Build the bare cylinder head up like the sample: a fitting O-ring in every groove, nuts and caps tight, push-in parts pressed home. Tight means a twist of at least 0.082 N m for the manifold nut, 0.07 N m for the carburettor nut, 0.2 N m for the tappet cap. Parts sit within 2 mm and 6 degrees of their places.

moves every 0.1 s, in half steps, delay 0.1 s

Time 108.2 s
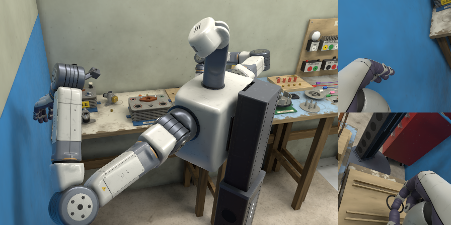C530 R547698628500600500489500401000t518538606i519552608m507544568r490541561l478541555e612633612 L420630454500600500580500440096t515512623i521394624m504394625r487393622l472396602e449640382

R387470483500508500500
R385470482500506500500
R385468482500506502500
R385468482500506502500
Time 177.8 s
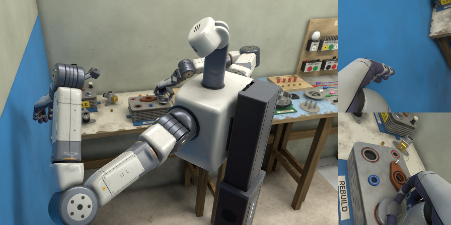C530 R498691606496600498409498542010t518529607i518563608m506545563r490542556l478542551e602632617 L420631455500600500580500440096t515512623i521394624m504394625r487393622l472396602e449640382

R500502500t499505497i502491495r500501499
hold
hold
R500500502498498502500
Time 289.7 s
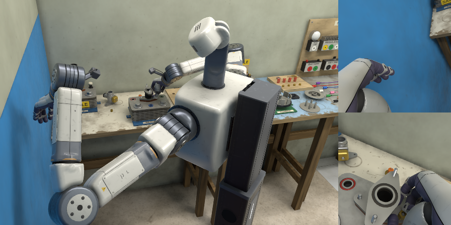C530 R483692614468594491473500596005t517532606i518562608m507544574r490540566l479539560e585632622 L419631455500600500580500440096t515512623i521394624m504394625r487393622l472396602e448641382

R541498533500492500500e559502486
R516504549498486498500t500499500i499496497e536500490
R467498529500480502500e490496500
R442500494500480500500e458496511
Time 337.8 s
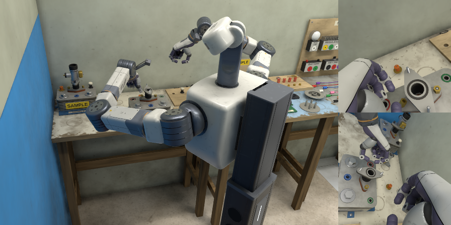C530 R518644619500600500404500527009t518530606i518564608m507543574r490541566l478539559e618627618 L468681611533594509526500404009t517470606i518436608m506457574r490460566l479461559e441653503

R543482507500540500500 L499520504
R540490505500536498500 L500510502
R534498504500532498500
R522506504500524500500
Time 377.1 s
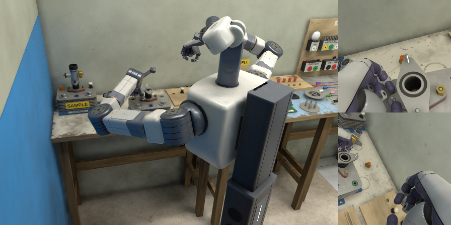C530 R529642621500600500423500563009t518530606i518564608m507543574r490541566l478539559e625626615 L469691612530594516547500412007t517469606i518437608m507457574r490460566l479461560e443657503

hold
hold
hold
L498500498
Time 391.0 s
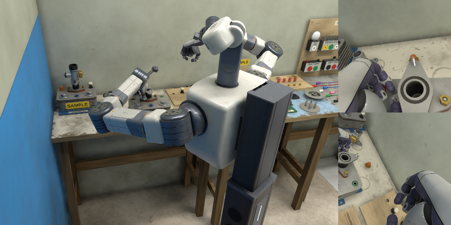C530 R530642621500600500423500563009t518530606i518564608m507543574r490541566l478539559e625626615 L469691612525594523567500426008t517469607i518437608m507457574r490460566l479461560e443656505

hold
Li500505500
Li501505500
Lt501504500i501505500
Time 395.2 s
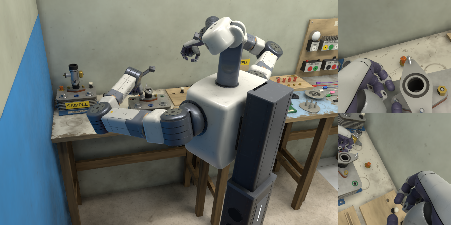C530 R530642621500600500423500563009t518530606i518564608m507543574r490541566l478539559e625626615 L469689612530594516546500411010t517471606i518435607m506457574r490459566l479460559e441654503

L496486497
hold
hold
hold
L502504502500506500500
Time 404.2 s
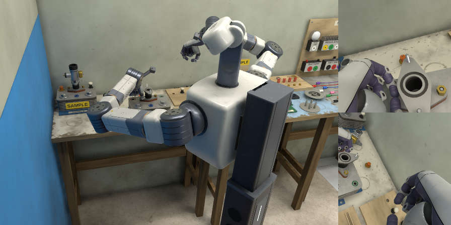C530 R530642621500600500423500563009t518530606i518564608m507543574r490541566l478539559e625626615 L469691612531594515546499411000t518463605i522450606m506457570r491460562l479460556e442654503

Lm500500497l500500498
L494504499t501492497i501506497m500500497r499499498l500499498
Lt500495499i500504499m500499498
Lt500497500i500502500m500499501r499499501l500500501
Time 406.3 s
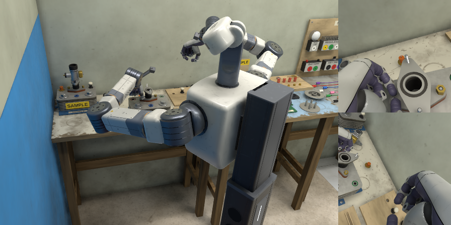C530 R530642621500600500423500563009t518530606i518564608m507543574r490541566l478539559e625626615 L469691612531594515545500411003t518467607i519441607m507456573r490460564l479460558e442654503

Lt500503499i499496500r500500501
hold
Lt500499500i500501500
Lt500499500
hold
L498494500t500499500i500501500
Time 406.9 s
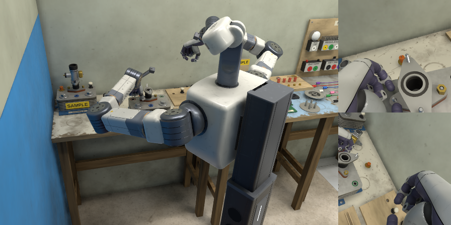C530 R529642621500600500423500563009t518530606i518564608m507543574r490541566l478539559e625626615 L469691612531594515545500411011t517472606i518435608m507456574r490460566l478461559e442655503

L496484497t500499500
L494476497
L494474497
L496480497
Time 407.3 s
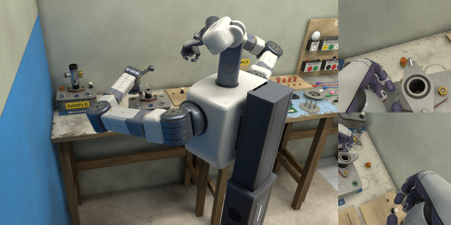C530 R530642621500600500423500563009t518530606i518564608m507543574r490541566l478539559e625626615 L468688612531594515545500411010t517471606i518436608m507456574r490460566l478461559e441653503

hold
L498496500
hold
hold
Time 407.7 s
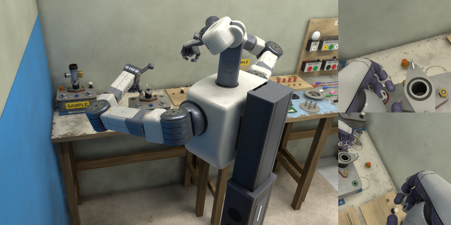C530 R530642621500600500423500563009t518530606i518564608m507543574r490541566l478539559e625626615 L468686612531594515545500411010t517471606i518436608m507456574r490460566l478461559e441652503

L502506500500506502500
L506512503500512502500
L508518503500520500500
L505522505500524498500
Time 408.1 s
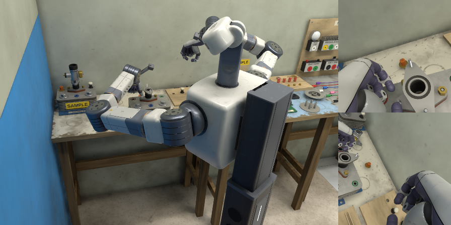C530 R530642621500600500423500563009t518530606i518564608m507543574r490541566l478539559e625626615 L468687612531594513540500408010t517471606i518436608m507456574r490460566l478461559e441652503

L504520503500522500500
L502516502502516500500
L502510500502510500500
L500504500
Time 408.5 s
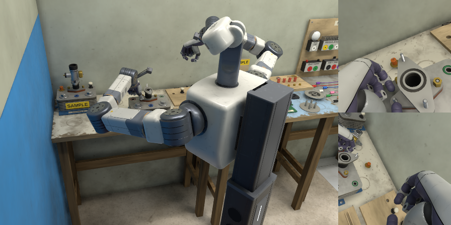C530 R529642621500600500423500563009t518530606i518564608m507543574r490541566l478539559e625626615 L469691612533594509527500404010t517471606i518436608m507456574r490460566l478461559e442654503

hold
hold
L500500500500504500500
L500500500498512500500
L502500500500520500500
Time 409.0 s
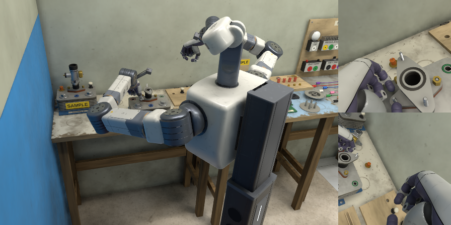C530 R529642621500600500423500563009t518530606i518564608m507543574r490541566l478539559e625626615 L469691612533594509526500403010t517471606i518436608m507456574r490460566l478461559e442655503

L502500502500524500500
L500500502500528500500
L500500500500528500500
L500500500500522500500
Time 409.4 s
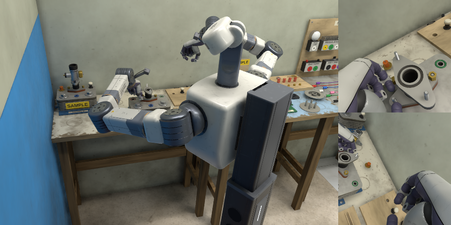C530 R530642621500600500423500563009t518530606i518564608m507543574r490541566l478539559e625626615 L469691612534594502507500400010t517471606i518436608m507456574r490460566l478461559e444655506

L502500500500516500500t500498500
L510500500t501496498i501504498r500500499e501494504
L518500501500504500500t500498500i500502500r500500501
L519500509t501495498i501506498m500500499r500500499l501500499
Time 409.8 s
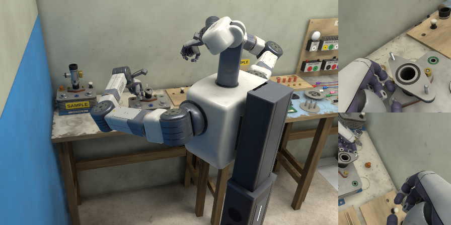C530 R529642621500600500423500563009t518530606i518564608m507543574r490541566l478539559e625626615 L470691612534594499497500400008t517469606i518436607m507456574r490460566l478461559e445655507

L511500518t500501501i500499501m500500501r500500501l501500500
L481502517t500496498i500504498m500500499r500500499l500500499
L450500506t499502501i499498501m499500501r500500501l500500501
L453500480
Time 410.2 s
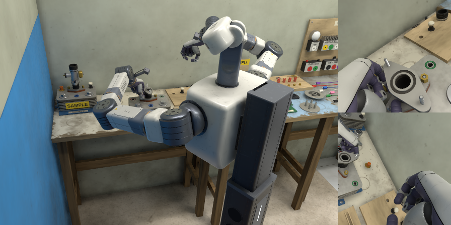C530 R530642621500600500423500563009t518530606i518564608m507543574r490541566l478539559e625626615 L471691615534594499497500400004t518467605i518439607m507456574r490460566l479461559e446654510

L470504460t495505502i499496502m500500501
L504508462t493507502i500497501
L539504484t495502500i500501500
L548500518t500496499i501504499m500500499r500500499l500500499
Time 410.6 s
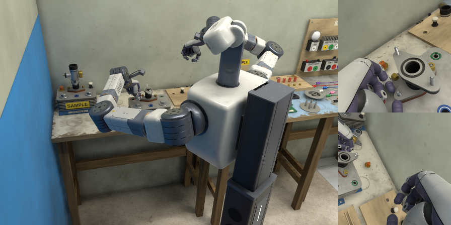C530 R530642621500600500423500563009t518530606i518564608m507543574r490541566l478539559e625626615 L467691610534594499497500400008t518469607i518437608m506456574r490460566l479461560e443655505

L523498541t501491496i501509496m500500497r500500497l500500498
L476500534t502487494i502511494l501500497
L449500512t500501501i499497502m500500501r500500501l500500501
L451500479e481496479
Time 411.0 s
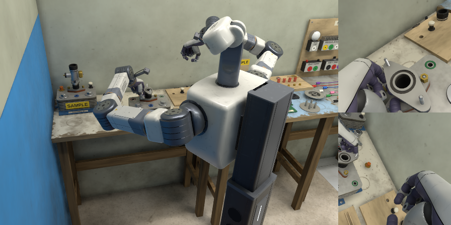C530 R530642621500600500423500563009t518530606i518564608m507543574r490541566l478539559e625626615 L472691615534594499497500400000t518462603i519445605m507456572r490460564l479461558e447655510

L477506457t497509505l500500502e469502458
L524502466t499504502
L555500487
L549498521
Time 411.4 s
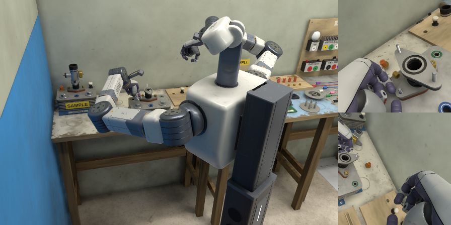C530 R529642621501600500422500563009t518530606i518564608m507543574r490541566l478539559e625626615 L468691609534594499497500400006t517468607i517437609m507456574r490460566l479461560e443655504

L521500540500498500500i501503498
L476498534500488500500
L450500510500478500500
L453500476500470500500
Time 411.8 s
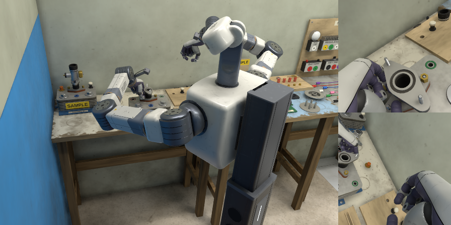C530 R530642621500600500423500563009t518530606i518564608m507543574r490541566l478539559e625626615 L471691615534594500500500400005t518468607i518439607m507456574r490460566l479461560e446654509

L475500455500468500500t495497498
L519502471500468498500i500500501
L553502501500470500500
L541500531500470500500e515490529
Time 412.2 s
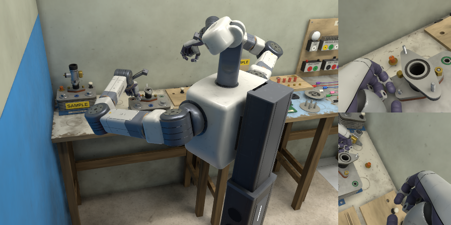C530 R529642621501600500422500563009t518530606i518564608m507543574r490541566l478539559e625626615 L467691609534594507522500402005t517467607i518439607m507456574r490460566l479461560e440655501

L509498544500470500500t501500500
L462498520500470500500
L447502487500470500500
L468502460500470500500
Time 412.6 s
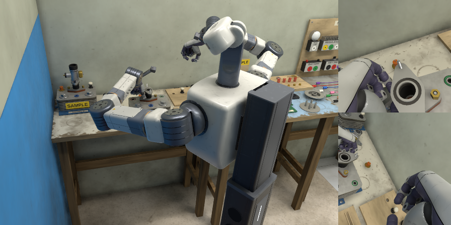C530 R530642621500600500423500563009t518530606i518564608m507543574r490541566l478539559e625626615 L469691615531594515543500410005t520468607i518439608m507456574r490460566l479461560e442653504

L498504453498470502500t495499499
L532506481498480500500t495498499
L548502516498496500500t499501500i499498500
L524500526498514500500t500502500i499498499
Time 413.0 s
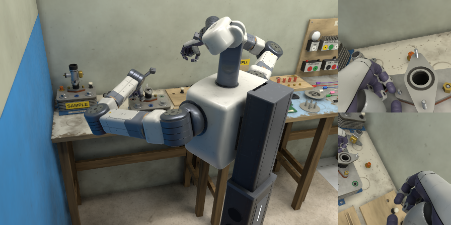C530 R529642621500600500422500563009t518530606i518564608m507543574r490541566l478539559e625626615 L469691609528594520558500418005t517467606i518439608m507456574r490460566l479461560e440655501

L489500514500526500500
L473498503502520500500e490488490
Le493490495
hold
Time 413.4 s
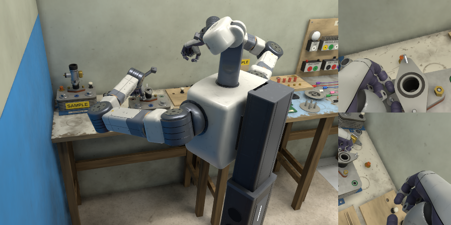C530 R529642621500600500423500563009t518530606i518564608m507543574r490541566l478539559e625626615 L469691612530594516547500412008t517469606i518437608m507456574r490460566l479461560e441653503

L502500500
hold
hold
hold
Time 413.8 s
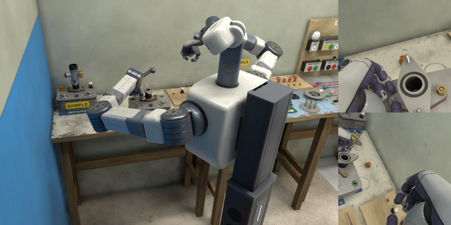C530 R530642621500600500423500563009t518530606i518564608m507543574r490541566l478539559e625626615 L469691612530594516547500412008t517469606i518437608m507456574r490460566l479461560e441653503

L498500500
hold
hold
L500500500500506500500
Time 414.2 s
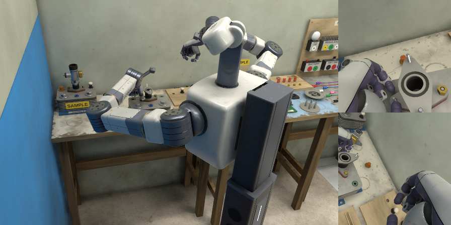C530 R529642621500600500423500563009t518530606i518564608m507543574r490541566l478539559e625626615 L469691612530594516547500412008t517469606i518437608m507456574r490460566l479461560e441653503

L500500500500512500500
L498498500500520500500
L500500500500526500500
L500500502500530500500
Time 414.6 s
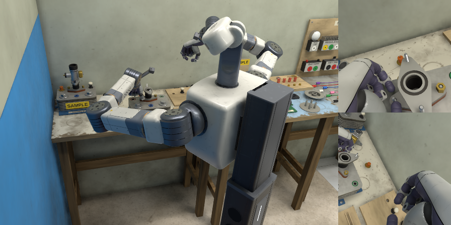C530 R529642621500600500423500563009t518530606i518564608m507543574r490541566l478539559e625626615 L469691612531594514540500409008t517469606i518437608m507456574r490460566l479461560e441653503

L500500502500528500500
L500500500500524500500
L500500500500518500500t500495500i500505500
hold
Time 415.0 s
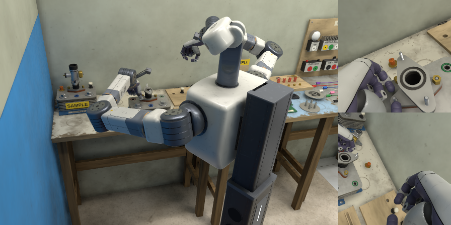C530 R529642621500600500423500563009t518530606i518564608m507543574r490541566l478539559e625626615 L469691612533594507522500402008t517469606i518437608m507456574r490460566l479461560e442653504

L500500500500504500500
Li501505500
Li500505500
L500500500500502500500t501504500i501505500
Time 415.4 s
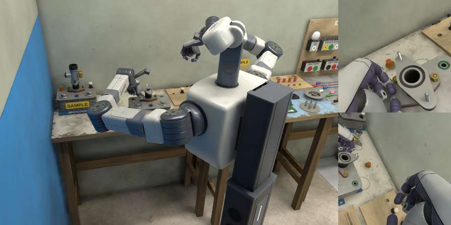C530 R530642621500600500423500563009t518530606i518564608m507543574r490541566l478539559e625626615 L469691612533594506517500402000t517464606i518442608m507456574r490460566l479461560e442653504

L500500500500504500500i501505500
L502500502500516500500t501497498i501503498r500500499
L502502502500528500500t501489495i502508494m500500497r500500497l500500498
L502502500500536500500t501483491i502512490l501500497
